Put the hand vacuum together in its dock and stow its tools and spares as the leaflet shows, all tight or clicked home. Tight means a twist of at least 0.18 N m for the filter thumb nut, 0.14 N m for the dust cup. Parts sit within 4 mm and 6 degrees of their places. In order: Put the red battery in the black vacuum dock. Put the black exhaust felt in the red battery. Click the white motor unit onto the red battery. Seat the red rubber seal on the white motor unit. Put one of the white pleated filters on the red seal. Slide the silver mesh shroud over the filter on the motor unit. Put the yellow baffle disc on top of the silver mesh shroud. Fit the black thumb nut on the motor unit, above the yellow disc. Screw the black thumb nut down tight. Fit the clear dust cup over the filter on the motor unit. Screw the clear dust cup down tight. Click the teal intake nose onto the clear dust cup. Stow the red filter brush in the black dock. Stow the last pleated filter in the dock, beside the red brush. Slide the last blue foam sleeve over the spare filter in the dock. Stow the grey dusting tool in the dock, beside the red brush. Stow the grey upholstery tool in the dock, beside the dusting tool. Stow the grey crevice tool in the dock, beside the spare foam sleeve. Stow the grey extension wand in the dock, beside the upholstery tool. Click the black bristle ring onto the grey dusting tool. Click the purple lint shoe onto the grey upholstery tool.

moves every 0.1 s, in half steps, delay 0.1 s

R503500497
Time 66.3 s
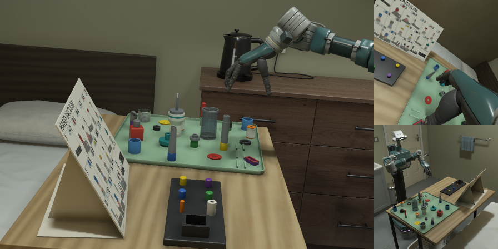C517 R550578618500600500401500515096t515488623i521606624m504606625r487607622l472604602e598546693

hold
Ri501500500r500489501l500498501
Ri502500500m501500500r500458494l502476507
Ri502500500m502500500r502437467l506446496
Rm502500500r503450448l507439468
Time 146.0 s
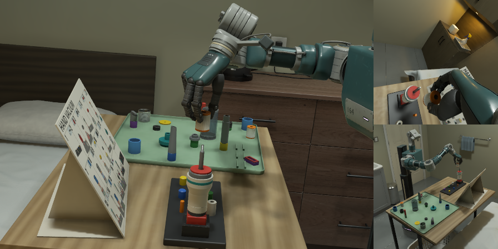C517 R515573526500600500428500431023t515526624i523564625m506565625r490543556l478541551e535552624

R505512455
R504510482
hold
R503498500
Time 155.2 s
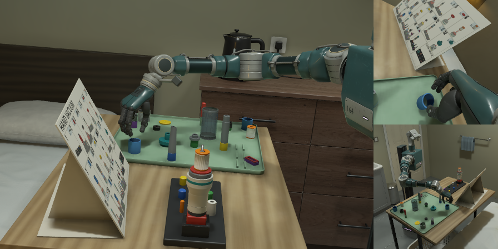C517 R468625643500600500428500431037t515521624i524572626m507573626r490540566l478539560e561576687

R501524499
R504520499
R504520499
R503520500e496502496
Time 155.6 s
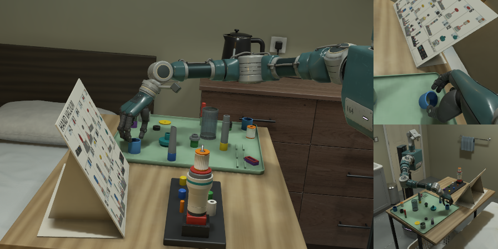C517 R467630643500600500428500431037t515521624i524572626m507573626r490540566l478539560e561577687

R501522499
hold
R503504497
hold
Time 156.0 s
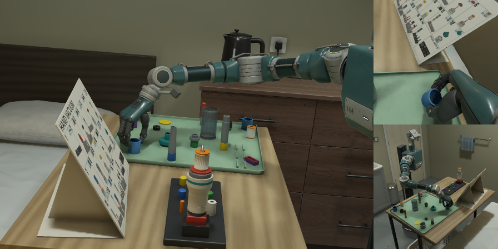C517 R467634643500600500428500431037t515521624i524572626m507573626r490540566l478539560e561578686

hold
R503498500
hold
hold
R503498500
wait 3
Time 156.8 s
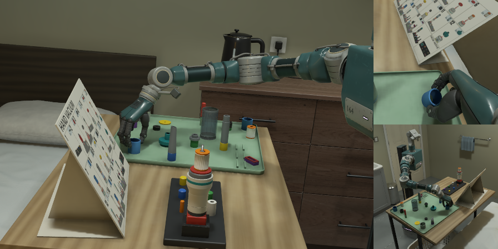C517 R467634643500600500428500431037t515521624i524573626m507573626r490540566l478539560e561578687

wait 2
R503496500
R503490497
R504472496
R506450491
R508426480
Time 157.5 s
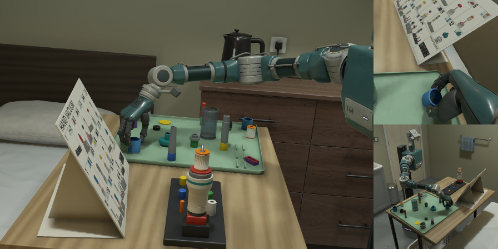C517 R467631643500600500428500431037t515521624i524573626m507573626r490540566l478539560e561576687

R514410466
R521404447
R526408436
R530416423
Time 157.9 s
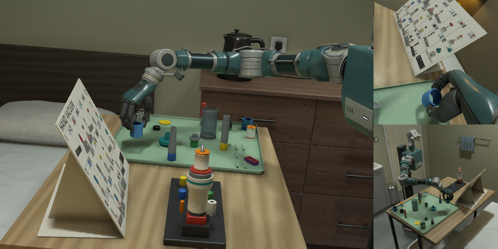C517 R470616638500600500428500431037t515521624i524573626m507573626r490540566l478539560e561572688

R534424416e481474487
R537432410
R538436406
R540442402
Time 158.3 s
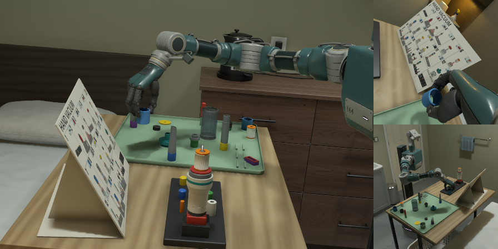C517 R476601622500600500427500431037t515521624i524573626m507573626r490540566l478539560e558567686

R538448401
R540452399
R540454399
R541458398e467482454
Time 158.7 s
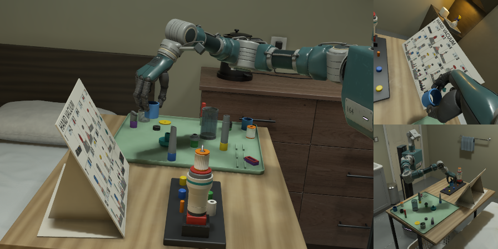C517 R484589600500600500428500431037t515521624i524573626m507573626r490540566l478539560e550564677

R543462396e464476445
R543464393
R543468393
R543470393
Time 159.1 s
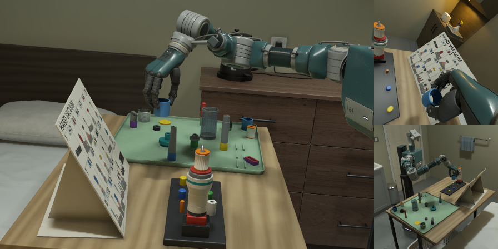C517 R491582582500600501428500431037t515521624i524573626m507573626r490540566l478539560e545560669

R544472395
R544474392497500500500
R544478392
R544480392
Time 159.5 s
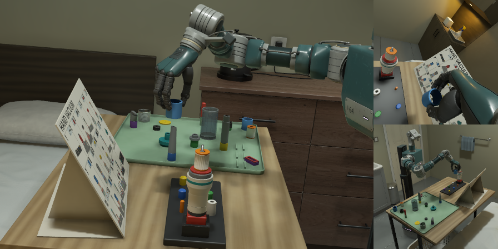C517 R500576559500600500428500431037t515521624i524573626m507573626r490540566l478539560e537557649

R544482392e485474412
R544486392e490472412
R544490392
R544498395
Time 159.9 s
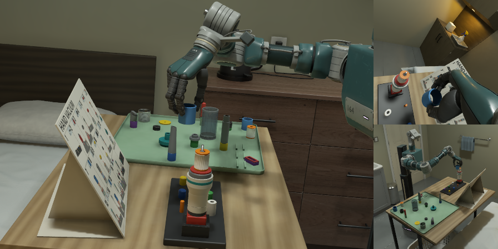C517 R509573538500600500427500431037t515521624i524573626m507573626r490540566l478539560e535552631

R540504402
R532516425
R522522449
R512516476
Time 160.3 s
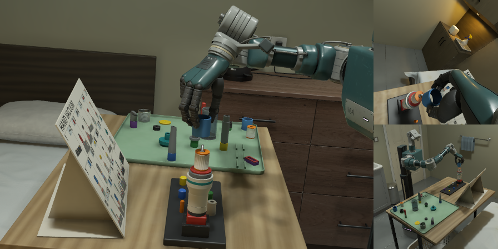C517 R516575520500600500427500431037t515521624i524573626m507573626r490540566l478539560e536552617

R506506491
hold
hold
R496508507491500492500
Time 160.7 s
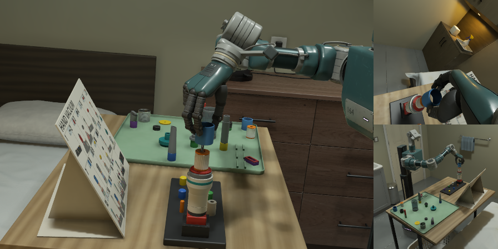C517 R516577518500600500427500431037t515521624i524573626m507573626r490540566l478539560e536552616

R490518513483500483500
R487522516479500479500
R493516510479500482500
R499510504487500487500
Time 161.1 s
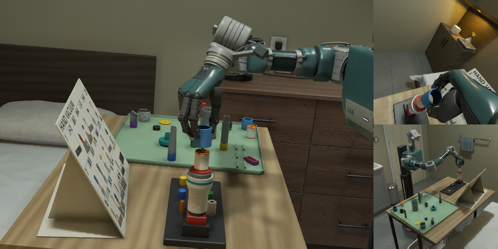C517 R515580520511599489427500431037t515521624i524573626m507573626r490540566l478539560e535560622

R503508500
R504506496
R506508494
R506506494
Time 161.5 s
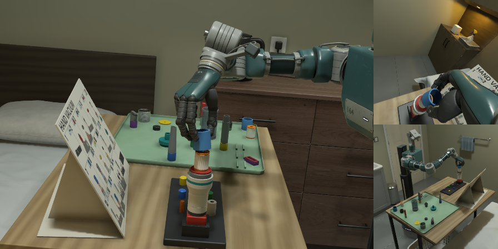C517 R515581520515598485427500431037t515521624i524573626m507573626r490540566l478539560e535561623

R506504494
R507502493500500503500
R507502493504500504500
R510504493510498510500e497482489
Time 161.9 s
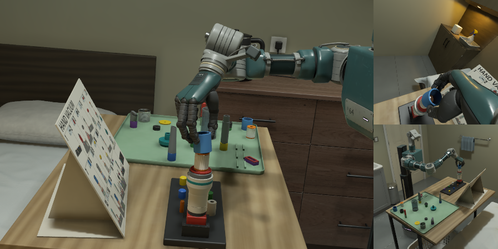C517 R515582519514598485427500431037t515521624i524573626m507573626r490540566l478539560e535562622

R510504493514500514500
R508506494517500517500
R507506493517500517500
R506508494513500513500
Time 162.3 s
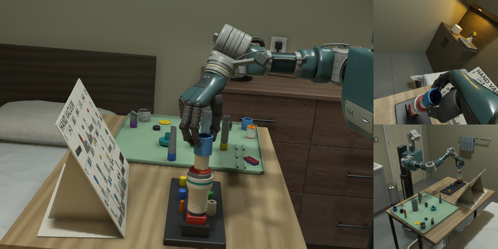C517 R516584519505600495428500431037t515521624i524573626m507573626r490540566l478539560e536557618

R504508496507500507500
hold
R503500500501500501500
hold
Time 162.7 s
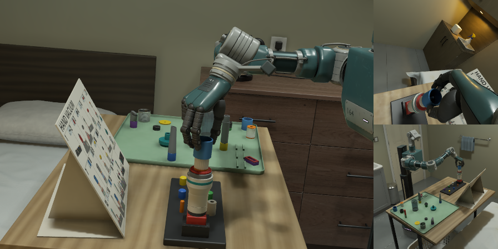C517 R516585518500600500428500431037t515521624i524573626m507573626r490540566l478539560e536556617

hold
hold
hold
R504516499
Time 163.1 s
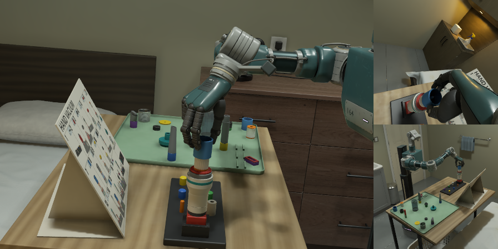C517 R516585518500600500428500431037t515521624i524573626m507573626r490540566l478539560e536556617

R504530499500500497500
R503534500
R501526499
R501518499
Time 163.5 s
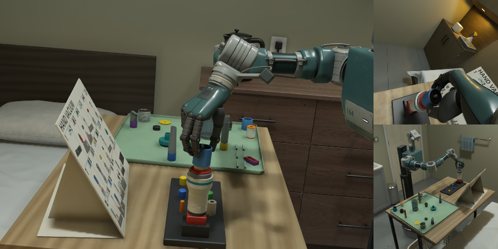C517 R516590518501600500428501431037t515521624i524573626m507573626r490540566l478539560e536559617

R501512499
R501504499
hold
hold
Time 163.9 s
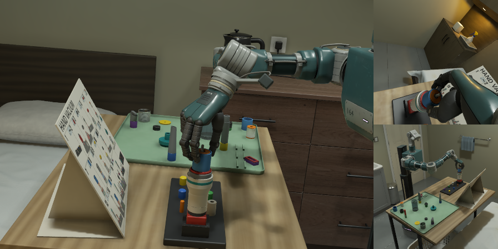C517 R516592518501600500428501431037t515521624i524573626m507573626r490540566l478539560e536560617

Rt500498500i500502500m500502500
Rt500494500i500507500m500506500
hold
hold
hold
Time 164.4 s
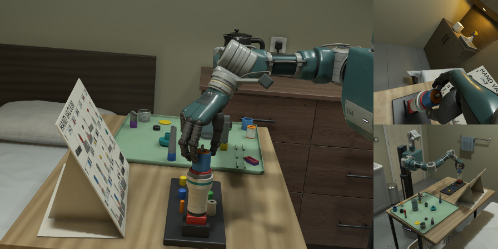C517 R516592518501600500428501431049t515515624i524579626m507579626r490540566l478539560e536560617

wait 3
R501468504500504500500t500495500i500504500m500504500
R499438513500508500500t500491500i500508500m500508500
R493418541499514501500
R487426571500518500500e496462550
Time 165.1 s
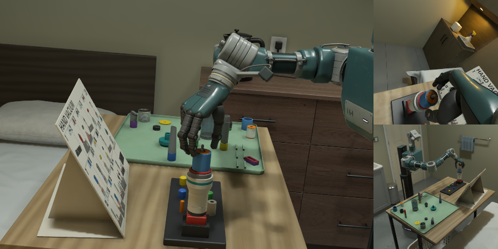C517 R516584520501600499425501434061t514509625i524585626m507585626r490540566l478539560e535556619

R479444599500520500500e497470572
R476464611500520500500e501482591
R476486616501522499500
R477492618503522500500
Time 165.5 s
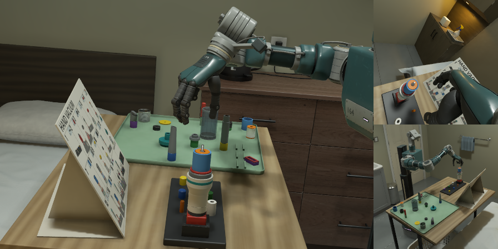C517 R511574540501600499417500445066t514506624i524587626m507587626r490540566l478539560e536552636

R476500616503522500500
R476506616501520501500
R475512618500520500500
R476514619501522499500e531512592
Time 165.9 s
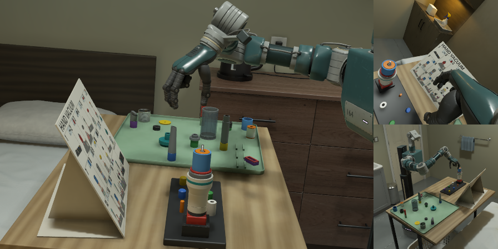C517 R506575563500600499409500457066t514506624i524587626m507587626r490540566l478539560e539555655

R476518616501522499500e536512591
R477518615503522500500e541510587
R477522615501520501500
R476522616501520501500
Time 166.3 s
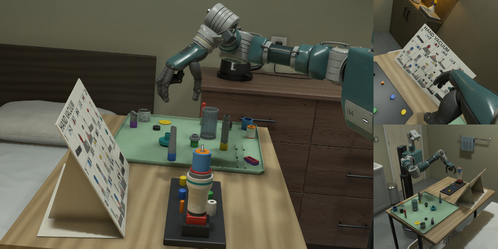C517 R500578587501600499404500472066t514506624i524587626m507587626r490540566l478539560e547557673

R475524615500522500500
R476526613501522499500
R476528613501522499500
R477528615501520501500
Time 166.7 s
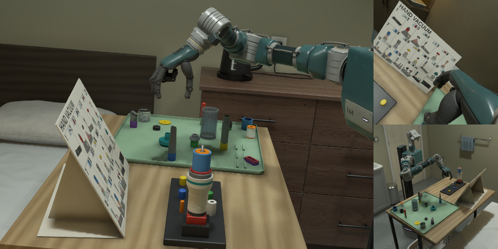C517 R495584610501600499401501486066t514506624i524587626m507587626r490540566l478539560e557560686

R476528616501522501500e559500557
R477530615501522501500e557498550
R476530613500522500500
R477532612500520500500
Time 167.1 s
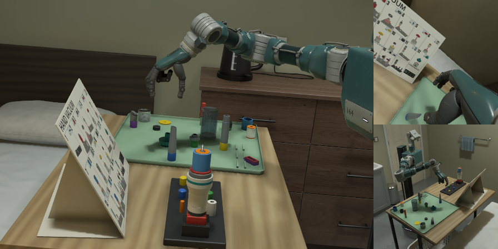C517 R490589631500600499400500499066t514506624i524587626m507587626r490540566l478539560e566560694

R476532613501522501500
R476532613501522501500
R477534612501522501500
R477534612500520500500
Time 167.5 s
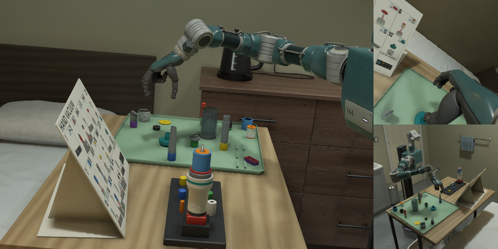C517 R485596653500600499401500514066t514506624i524587626m507587626r490540566l478539560e575561701

R477536612503520500500
R477534612501522501500
R477536612501522501500
R479536613501522501500
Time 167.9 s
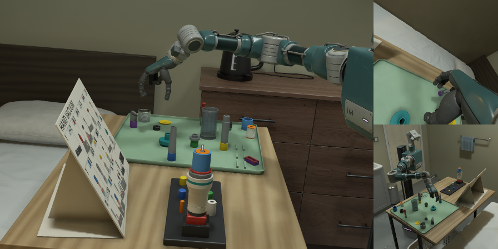C517 R479604679500600499404500530066t514506624i524587626m507587626r490540566l478539560e580562704

R477538612501522501500
R477538609501522501500
R477540609500522500500e480506489
R479540608501520501500
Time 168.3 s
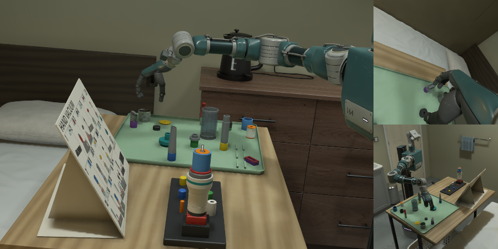C517 R474611699500600499409500542066t514506624i524587626m507587626r490540566l478539560e579564703

R479540605501520501500
R480542598501520501500
R484538579501518501500
R491530555501512501500
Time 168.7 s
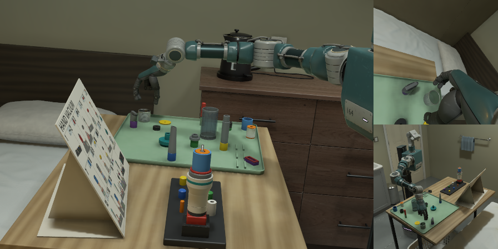C517 R469621723500600499417501556066t514506624i524587626m507587626r490540566l478539560e572567698

R496516527501506501500
hold
hold
hold
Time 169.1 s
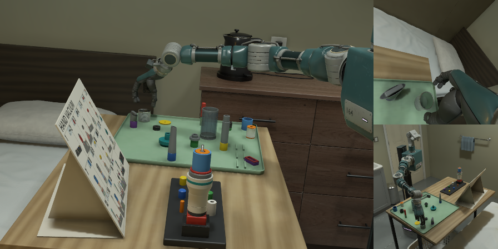C517 R467624728500600499419500559066t514506624i524587626m507587626r490540566l478539560e570568697

hold
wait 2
R501496496
hold
hold
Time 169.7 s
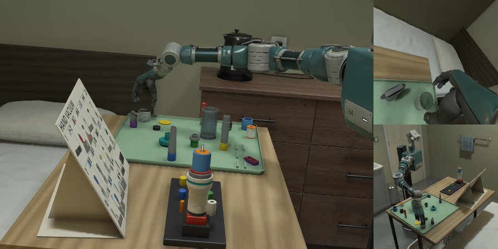C517 R467624728500600500419500559066t514506624i524587626m507587626r490540566l478539560e569568697

hold
R507520496t501503500i500498500m500497500
R507540493t501504500i499499500m500498500l500500499
R506548494t501514500i499494500m499493499r500500498l501500498
R503536497t500501500i499500500m500499500r499500500l501500500
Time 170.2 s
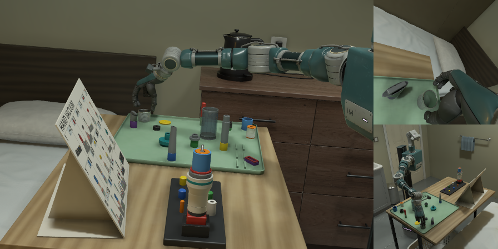C517 R468630727500600500419500559058t515511625i523585626m506584625r490540565l479539559e569570696

R504524499t500509499i500495500m500495499r500500499l500500499
R504514496t499495500i501500500m500502500r500500501l500500501
Rt500496500
R503500497
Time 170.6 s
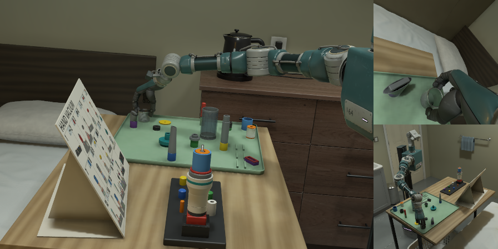C517 R468634727500600500419500559055t515512624i524583626m506583625r490540566l479539559e569572696

Rt500498500
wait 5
R506496497
hold
R504498499
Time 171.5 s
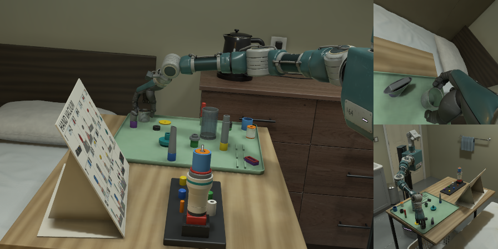C517 R468634727500600500419500559058t515510624i524583626m506584625r490540566l479539560e569571696

hold
R503498497
Rt500505500i500495500m500495500
hold
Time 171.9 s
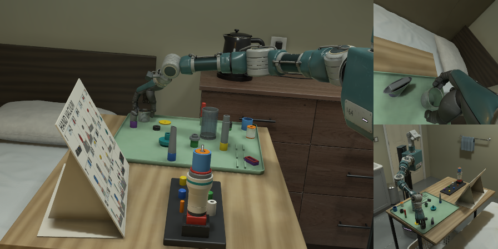C517 R468634727500600500419500559058t515510624i524583626m506583625r490540566l479539560e569572696

Rt500505500i500495500m500495500
Rt500504500i500495500m500495500
Rt500504500i500494500m500495500
Rt500504500i500494500m500495500
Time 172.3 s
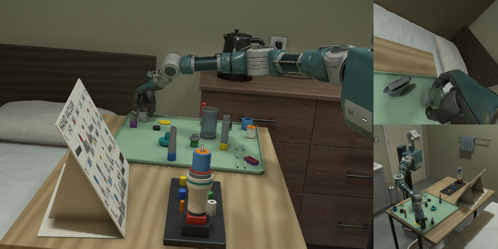C517 R468634727500600500419500559044t515517625i524575626m506576625r490540566l479539560e569572696

Rt500499500i499499500m500495500
Rt500500499i499498500m500499500
Rt500506499i499496499m500499499l500500499
Rt501512499i500494499m500498499r500500497l500500497
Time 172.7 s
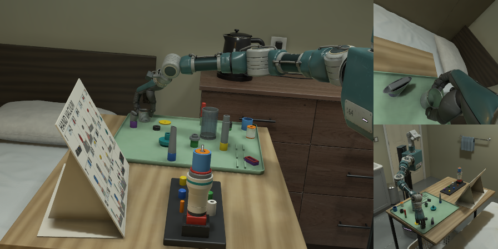C517 R468634727500600500419500559042t515516624i524573626m506573625r490540566l479539560e569572696

Rt501510499l501500497
Rm500497499r500500497
Ri499494499m500496499r500500497l501501497
hold
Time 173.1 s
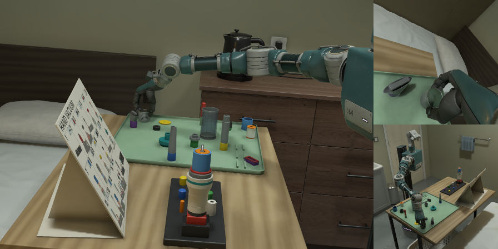C517 R468634727500600500419500559041t515518624i524573626m506573625r490540563l479539557e569572696

Rr500500497l500500498
R503492497r500500497l500500498
R506464494500496500500
R506432489500490500500
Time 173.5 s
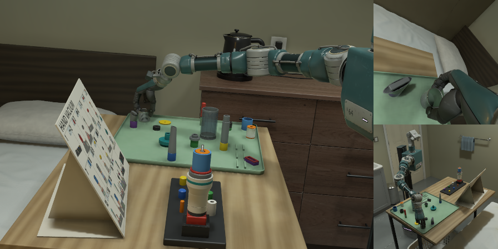C517 R468632727500600500419500558041t515518624i524573626m506573625r491540559l479540553e570571696

R510402476500486500500r499501498l500501498
R511392460500484500500e520460520
R515392445500482500500e523462520
R516398432500482500500r500502499l500501499
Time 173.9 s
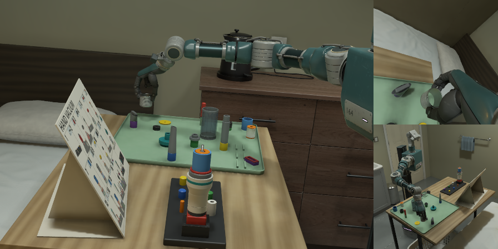C517 R469612721500600500413500549041t515518624i524573626m506573625r490541557l478541551e575563701

R520408419500482500500
R522418409500482500500
R524428404499482499500
R523434396499482499500
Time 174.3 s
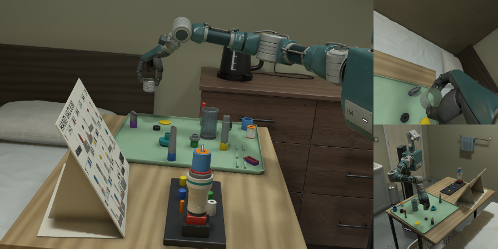C517 R473596704499600500408499538041t515518624i524573626m506573625r490542556l478542551e579560703

R524442392499484499500
R524448389499484499500
R527454387499482499500
R527458387499482499500
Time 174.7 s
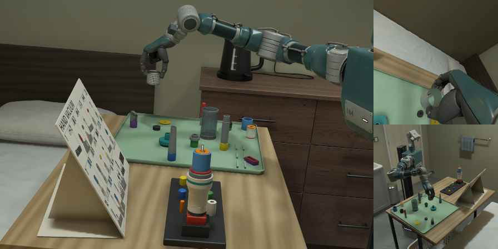C517 R478585683500600500404500527041t515518624i524573626m506573625r490542556l478542551e578559703

R527460384500482500500
R527464384500482500500e476492488
R528468382499482499500e471492481
R528472382499482499500e469492478
